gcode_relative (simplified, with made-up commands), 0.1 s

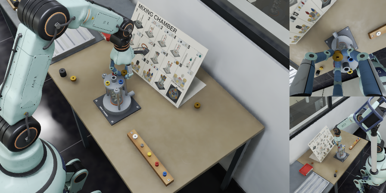R 425 104 187, -1 0 -100, -88 -48 0, 22, tips 0 -19 146, 17 9 147, -15 9 147. Base. Camera -9 -684 1235, 33 49 -81, 82 -57 -1

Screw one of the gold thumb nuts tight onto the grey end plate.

G91 G1 X-0.1 Y0.1 Z-0.4 A0.0 B0.0 C6.3 S24.1
M100 (thumb) 0.0 -2.8 0.7
M100 (index) 3.2 1.6 0.5
M100 (middle) -2.6 2.5 0.6
